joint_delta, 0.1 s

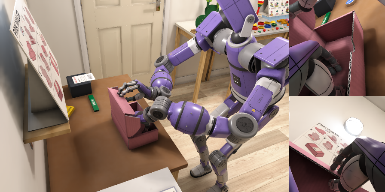R joints 78 28 -71 99 -67 -65 102, 648 -43 970, 98 3 -19, 19 0 98, 18, tips 15 31 124, 25 63 125, 5 64 125, -10 40 66. L joints 94 29 -64 82 74 -61 -16, 597 31 817, 1 -1 -100, -51 86 -1, 30, tips 15 -27 123, 23 -72 125, 6 -72 125, -10 -41 65. Torso joints 347. Base. Camera 892 691 1538, -35 -73 -59, -91 41 2

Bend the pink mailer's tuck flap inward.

R494514508543542497457495t500500500i499498500m500493498r500500500 L494498494493497501495504t500504502i501500500m500500500r500500500 B500500500
